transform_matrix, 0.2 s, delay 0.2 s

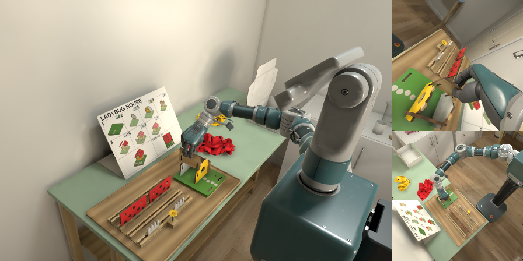R 579 -296 156, 19 4 -98, -2 100 4, 1, tips 15 39 124, 24 54 125, 6 55 125, -10 42 56, -22 42 51. Base. Camera -3 489 903, 49 -68 -54, -78 -62 7
matrix: -0.982 -0.022 0.188 0.579 -0.015 0.999 0.041 -0.296 -0.189 0.037 -0.981 0.156; gripper: 0.001; thumb: 0.015 0.039 0.124; index: 0.024 0.054 0.125; middle: 0.006 0.055 0.125; ring: -0.010 0.042 0.056; little: -0.022 0.042 0.051
base: 0.000 0.000 0.000

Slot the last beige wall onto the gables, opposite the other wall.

matrix: -0.982 -0.022 0.190 0.579 -0.015 0.999 0.040 -0.294 -0.191 0.036 -0.981 0.143; gripper: 0.000; thumb: 0.017 0.056 0.118; index: 0.022 0.045 0.122; middle: 0.006 0.048 0.122; ring: -0.010 0.042 0.057; little: -0.021 0.041 0.052
